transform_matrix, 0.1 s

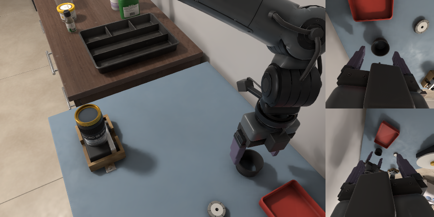R 530 -171 218, 7 53 -85, -78 -50 -37, 94. L 517 50 68, 0 0 -100, -97 24 0, 82. Base. Camera 212 -117 552, 28 59 -76, 89 -45 -1
right matrix: 0.617 -0.784 0.068 0.530 -0.689 -0.497 0.527 -0.171 -0.379 -0.372 -0.847 0.218; gripper: 0.094
left matrix: -0.243 -0.970 -0.001 0.517 -0.970 0.243 0.001 0.050 -0.001 0.002 -1.000 0.068; gripper: 0.082
base: 0.000 0.000 0.000

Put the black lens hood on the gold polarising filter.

right matrix: 0.617 -0.784 0.068 0.530 -0.689 -0.497 0.527 -0.172 -0.379 -0.372 -0.847 0.217
left matrix: -0.246 -0.969 0.001 0.516 -0.969 0.246 0.002 0.049 -0.002 0.000 -1.000 0.050; gripper: 0.079
